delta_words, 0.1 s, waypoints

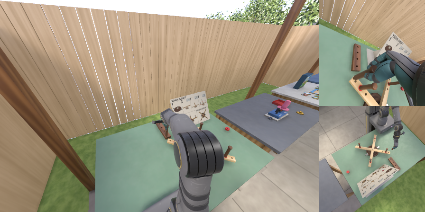R 50 526 533, 0 100 0, 17 0 98, 11, tips 12 27 104, 17 50 105, 4 50 105. Base. Camera 727, 0 55 84, 100 0 0

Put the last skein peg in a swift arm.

R up 1 tipaway 0 close 11t501512497i499492497m500495498 B460497500
